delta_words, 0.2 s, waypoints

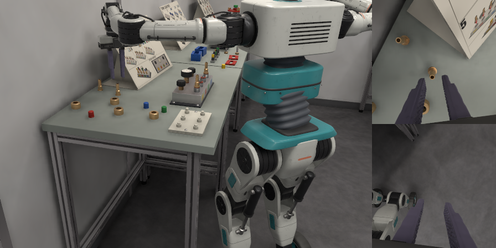R 623 362 1626, 0 100 0, 93 0 37, 40. L -278 440 1386, 1 100 -1, 90 -1 44, 32. Base. Camera 1390, 1 43 90, 100 -2 0

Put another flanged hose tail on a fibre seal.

R right 0 L left 3 down 1 away 1 tipleft 1 B500500500
